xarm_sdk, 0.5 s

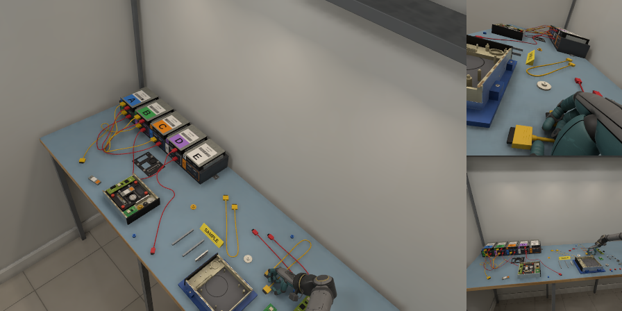R 552 231 1, -42 24 -87, 42 91 5, 8, tips 15 24 90, 15 54 91, 5 36 63. Base. Camera -19 16 1203, 54 44 -72, 70 -70 10
arm.set_servo_cartesian([552.3, 230.7, 1.1, 176.9, -28.9, 156.9])
arm.set_gripper_position(88)
arm.move_thumb(14.9, 24.3, 90.4)
arm.move_index(15.0, 54.2, 91.1)
arm.move_middle(4.7, 36.4, 62.7)
base.move(0.0, 0.0, 0.0)

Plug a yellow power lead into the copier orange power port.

arm.set_servo_cartesian([552.1, 230.5, -3.3, 177.2, -29.1, 156.7])
arm.set_gripper_position(5)
arm.move_thumb(14.9, 29.3, 90.4)
arm.move_index(15.4, 47.7, 91.4)
arm.move_middle(4.7, 36.4, 62.8)
